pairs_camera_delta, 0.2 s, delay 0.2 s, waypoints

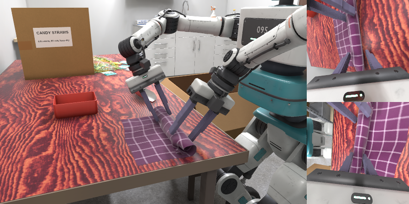R 32 45 871, 42 88 23, -89 45 -9, 39. L 88 95 739, -52 77 37, 84 38 40, 61. Camera 385, -1 -94 -35

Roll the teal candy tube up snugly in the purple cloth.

R: position x=-2 y=+2 z=-1 rotation rx=+2.1 ry=+2.8 rz=-7.5 grip=+22 | L: position x=+0 y=+0 z=+0 rotation rx=+0.1 ry=+0.0 rz=+0.0 grip=-24
